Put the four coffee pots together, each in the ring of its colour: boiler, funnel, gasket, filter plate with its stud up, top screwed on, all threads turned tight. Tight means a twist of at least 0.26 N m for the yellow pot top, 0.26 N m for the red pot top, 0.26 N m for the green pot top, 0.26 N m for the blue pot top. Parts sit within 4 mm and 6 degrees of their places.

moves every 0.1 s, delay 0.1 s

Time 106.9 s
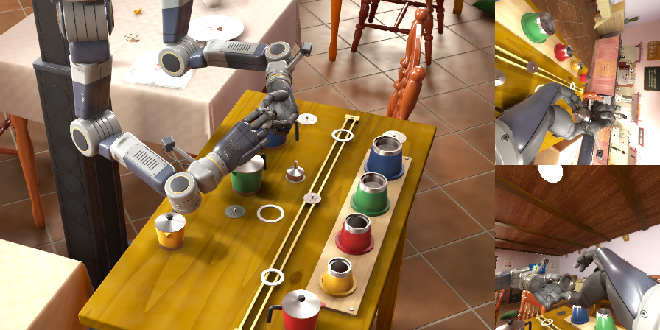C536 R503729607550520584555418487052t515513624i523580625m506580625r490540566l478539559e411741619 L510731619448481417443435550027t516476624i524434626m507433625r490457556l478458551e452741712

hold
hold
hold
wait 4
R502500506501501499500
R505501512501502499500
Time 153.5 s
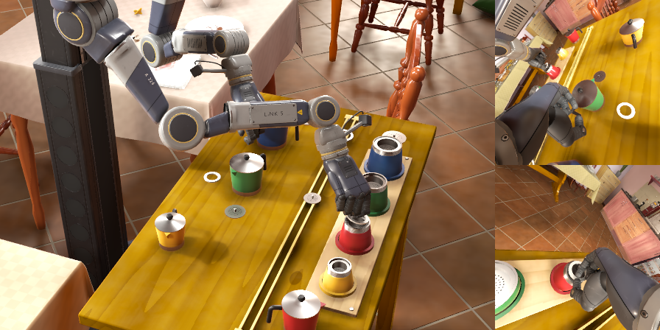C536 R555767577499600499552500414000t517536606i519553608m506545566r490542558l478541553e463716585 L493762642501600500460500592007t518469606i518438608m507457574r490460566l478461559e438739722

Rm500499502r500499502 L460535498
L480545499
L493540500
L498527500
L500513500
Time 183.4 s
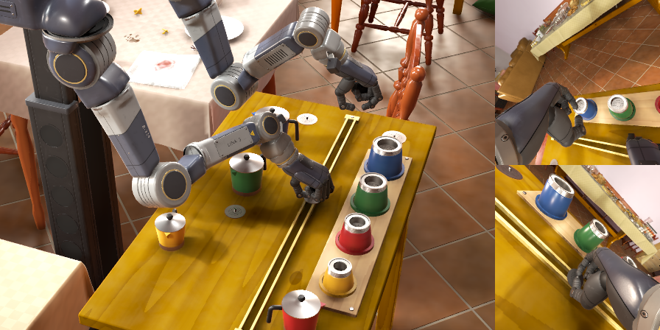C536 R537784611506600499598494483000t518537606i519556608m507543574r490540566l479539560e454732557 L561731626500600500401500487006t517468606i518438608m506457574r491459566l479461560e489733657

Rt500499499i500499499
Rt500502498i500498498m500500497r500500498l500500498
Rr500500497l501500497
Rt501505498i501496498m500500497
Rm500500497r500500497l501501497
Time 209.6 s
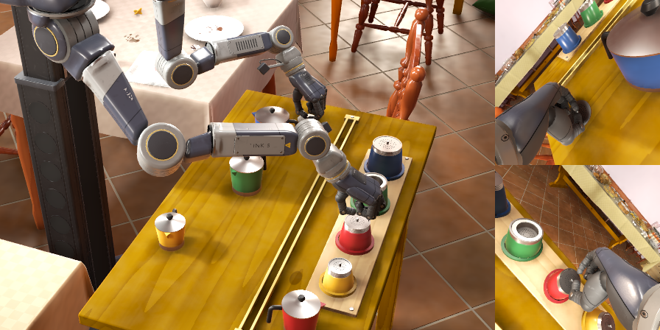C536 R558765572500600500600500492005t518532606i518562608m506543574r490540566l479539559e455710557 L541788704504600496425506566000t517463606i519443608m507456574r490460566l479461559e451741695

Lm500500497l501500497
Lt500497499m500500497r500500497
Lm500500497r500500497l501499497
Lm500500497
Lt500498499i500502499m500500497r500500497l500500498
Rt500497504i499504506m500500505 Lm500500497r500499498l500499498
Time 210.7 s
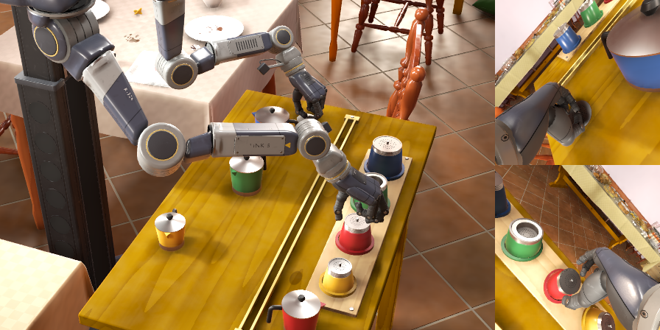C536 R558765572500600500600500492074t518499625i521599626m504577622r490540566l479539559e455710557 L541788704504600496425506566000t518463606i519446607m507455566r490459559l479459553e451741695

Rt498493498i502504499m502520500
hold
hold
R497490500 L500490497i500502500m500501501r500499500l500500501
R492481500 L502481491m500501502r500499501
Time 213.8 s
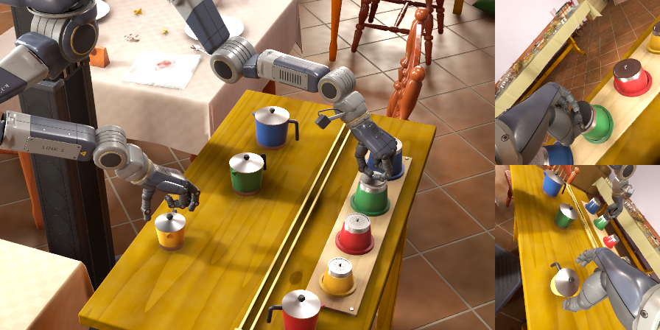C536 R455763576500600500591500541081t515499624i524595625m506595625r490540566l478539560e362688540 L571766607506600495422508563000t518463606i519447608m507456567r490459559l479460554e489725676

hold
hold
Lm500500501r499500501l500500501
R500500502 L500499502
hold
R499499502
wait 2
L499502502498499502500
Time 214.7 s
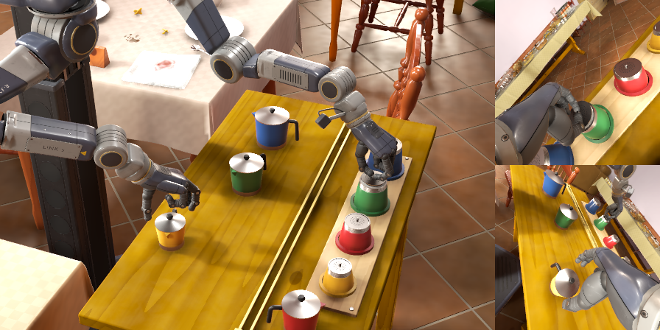C536 R455763576500600500591500541081t515499624i524595625m506595625r490540566l478539560e362688541 L572766607506600495422508563000t518463606i519447608m507456568r490459560l478460555e489725676

L500504503496499503500
L500505503497500502500
L500504502
L500503502
L500501502i500502499
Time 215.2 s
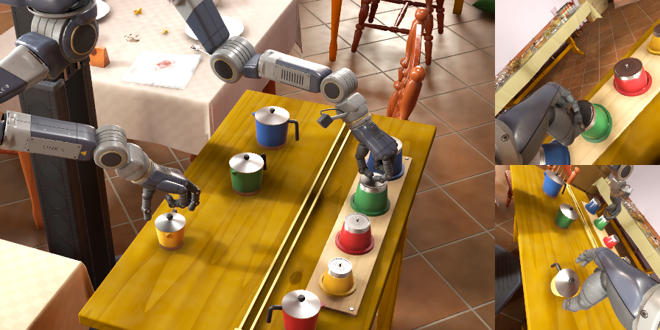C536 R455763576500600500591500541081t515499624i524595625m506595625r490540566l478539560e362688541 L572768608503600492422508562000t518463606i519447608m507456568r490459560l478460555e489725677

Lt500499500i500501500
L500500502500500501500t500501500i500499500
Lt500502500i500498500
L499499501t500504501i500496500
L499499501t500505501i500496500
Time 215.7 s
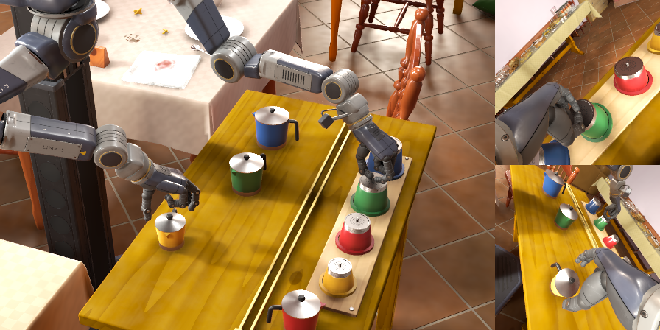C536 R455763576500600500591500541081t515499624i524595625m506595625r490540566l478539560e361688541 L572768608503600492422507562000t518464606i519445608m507456568r490459560l478460555e489725677

Li499494500m500500503r500500502l500500502
Lt500504500m500501505r500501503
Lr500502503
Lt499503500m499500503r500501503l500500502
L499499501m499500502
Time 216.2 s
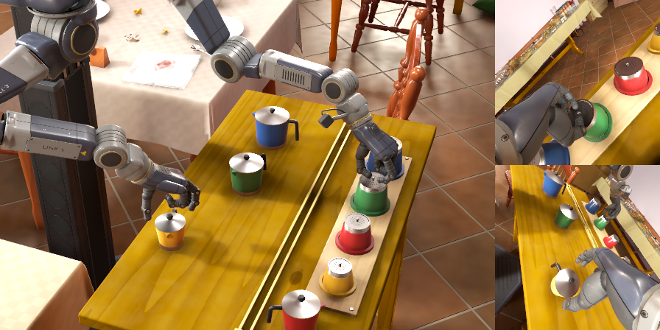C536 R455763576500600500591500541081t515499624i524595625m506595625r490540566l478539560e362688541 L572768608502600492422507562007t518469606i518439608m507457572r490460563l478460557e489725677

L500494500502500501500r500500502
L500489500505500501500m500500501l501500501
L500487500505500501500t500497500r500500501
L499489501505500502500
L500493501l500501501
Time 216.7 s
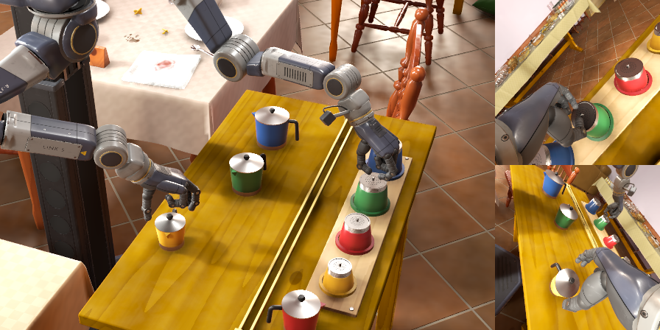C536 R455763576500600500591500541081t515499624i524595625m506595625r490540566l478539560e362688541 L572765608501600497422503562009t517471607i518438608m506457574r490460566l479460559e491723675

L500497501
hold
hold
R499508501e506500496
R499516501e510500492
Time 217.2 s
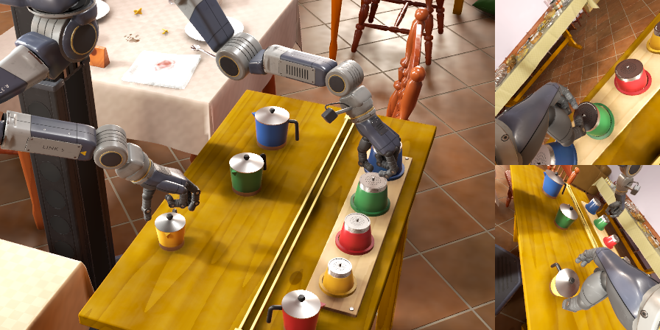C536 R455763576500600500591500541081t515499624i524595625m506595625r490540566l478539560e361688541 L572763608500600500422500562006t517468606i518438608m506457574r490460566l478461559e493722674

R500519501e513500490
R500518501499500500500e513501491
R499515501e510502494
R499511501e507502496
R499505502e505501497
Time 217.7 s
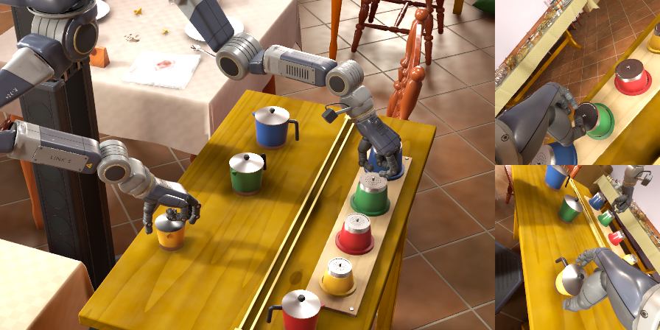C536 R455773576500600500591500541081t515499624i524595625m506595625r490540566l478539560e367688537 L572763608500600500422500562006t517468606i518438608m506457574r490460566l478461559e493722674

Re502501499
hold
Rt500504500i500496500m500496500
Rt500505500i500495500m500495500
Rt500505500m500495500
Rt500505500i500495500m500495500
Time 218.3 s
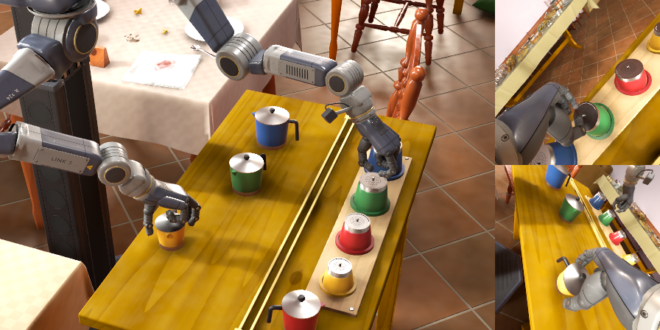C536 R455773576500600500591500541075t515502624i524592625m506592625r490540566l478539560e368688536 L572763608500600500422500562006t517468606i518438608m506457574r490460566l478461559e493722674

Rt500505500i500495500m500495500
Rt500505500i500495500m500495500
Rt500504500i500495500m500495500
Rt500504500i500495500m500495500
Rt500499500i499500500m501500500
Rt501516499i499493500m500493499r500500499l501500499
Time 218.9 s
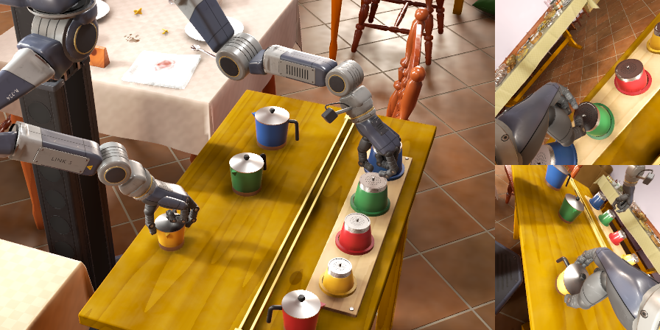C536 R455773576500600500591500541062t515508624i524584625m506585625r490540566l478539560e368688536 L572763608500600500422500562006t517468606i518438608m506457574r490460566l478461559e493722674

Rt502534494i499485499m500486497r500500497l501500497
Rt503546488i499478497m499479495
Rt503543488r500500497
Rt504544487i498475496m500476494r500500497l500500498
R500499501l501500498
Rr500500497l501500498
Rr500500497l500501498
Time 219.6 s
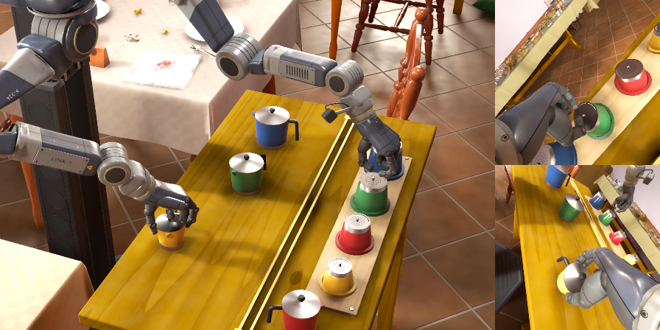C536 R455773576500600500591500541056t515512625i525583626m506584625r490540561l479540556e368688536 L572763608500600500422500562006t517468606i518438608m506457574r490460566l478461559e493722674

R499498501
R499492501t504544486r500501497l500500498 L499495501
R500486501l500501498 L499491501
R500485501 L500490501
R499487502 L500492502
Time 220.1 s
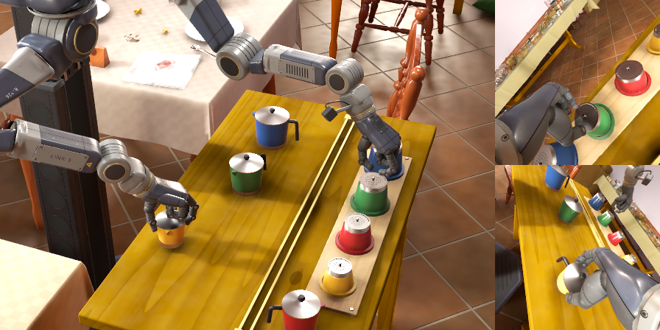C536 R455771576500600500591500541056t515512624i525583626m506583625r491541558l479540553e367686536 L572762608500600500422500562006t517468606i518438608m506457574r490460566l478461559e493722674

R499492502r499501499l500501499 L499495502
L499498501
hold
R500499501r500502499
hold
B507494500
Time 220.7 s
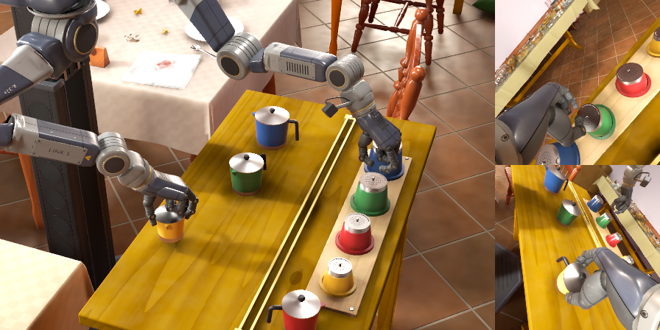C536 R455767576500600500591500541056t515512624i525583626m506583625r490542556l478542551e367684535 L572760608500600500422500562006t517468606i518438608m506457574r490460566l478461559e493721674

B518483500
B529472500
B535466500
B536465500
B531470500
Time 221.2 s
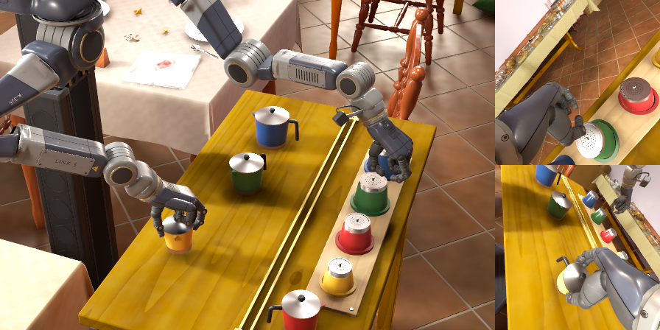C536 R461767563500600499591500541056t515512624i525583626m506583625r490543556l478542551e374684521 L578759595500600499422500562006t517468606i518438608m506457574r490460566l478461559e500721661

B522480500
hold
hold
hold
hold
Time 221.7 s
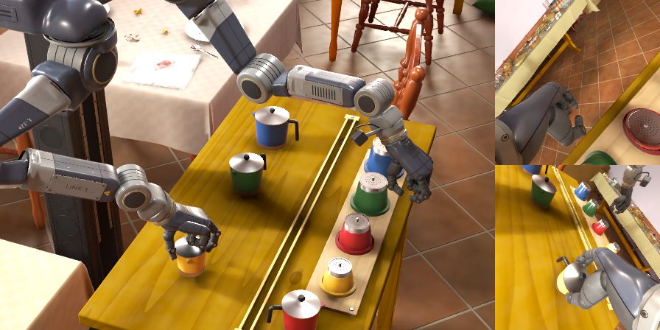C536 R467767550500600500591500541056t515512624i525583626m506583625r490543556l478542551e378685510 L584760582500600500422500562006t517468606i518438608m506457574r490460566l478461559e505722649

hold
Rt505544486i496475495
R500500499
R498498502500500500500
R498498503
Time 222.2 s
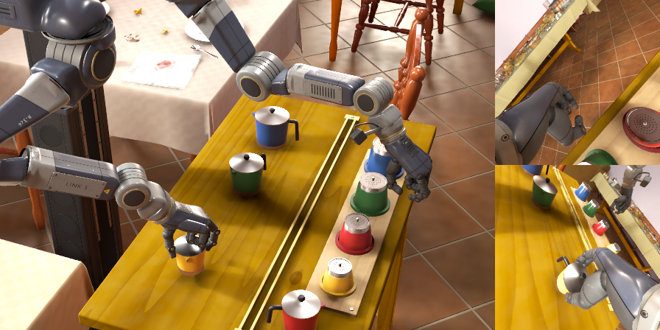C536 R467768550500600500591500542056t516512624i524583626m506583625r490543556l478542551e379684510 L584760582500600500422500562006t517468606i518438608m506457574r490460566l478461559e505721649

hold
hold
R500499500 Lt501502504i499496506m500500505
Lt501514514i498482515m499496521
Lt502531518i500468517m498475543
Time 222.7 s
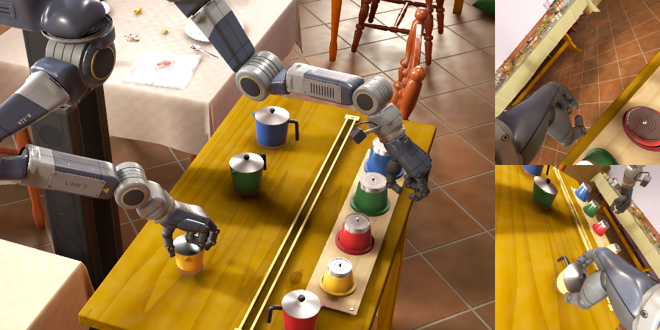C536 R467767551500600500591500542056t517512624i524583625m506583625r490543556l478542551e379684510 L584760582500600500422500562007t517468607i518437609m506457575r490460566l478461559e505721649

Lt499536513i505466510m498452544
Lt497530503i504476501m499442529
Rt502545487 Lt496517498i506489498m502462509
Li503494499m502479501
hold
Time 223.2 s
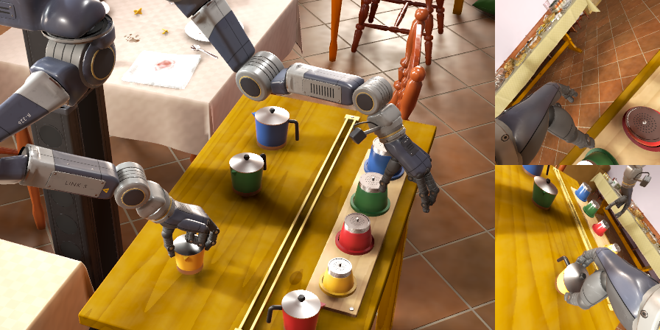C536 R467767551500600500591500542056t517512624i524583625m506583625r490543556l478542551e379684510 L584760582500600500422500562095t516509624i521397625m504401626r490460566l478461559e505721649

Lt500501500
hold
hold
hold
R504491496500502500500 L498496513496496500500t500494502i500509502m500507500
R511481490500505500500 L497493527491492501500t500488502m500512500
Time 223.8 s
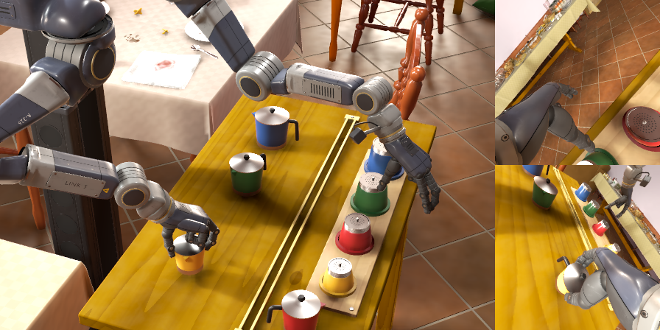C536 R467767550500600500591500541056t516511624i524583625m506583625r490543556l478542551e379684510 L584759583500600499421500562096t515512623i523394624m506394626r490460566l478461559e505721649

R518470484500508500500 L496490544486488502500t500488501i500508501
R523462479500511500500 L494488554482484502500t500496500i500504500m500504500
R527456475499512500500 L483488550480482502500t500498500i500503500m500504500
R529454474499512500500t502545487i498476496 L471490535480482502500t500498500i500504500
R530454473500512500500 L464497500481483502500t500496500i501500500m500502500
